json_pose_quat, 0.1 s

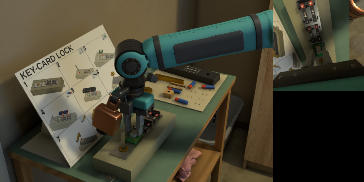R 685 294 78, -1 -2 -100, -100 10 0, 26. Camera 322 1074 701, 36 -79 -50, -92 -40 -2
{"arm": {"position": [0.685, 0.294, 0.078], "rotation": [0.009, 0.672, -0.740, 0.005], "gripper": 0.026}}

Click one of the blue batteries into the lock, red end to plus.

{"arm": {"position": [0.678, 0.266, 0.106], "rotation": [0.006, 0.643, -0.766, 0.004], "gripper": 0.029}}
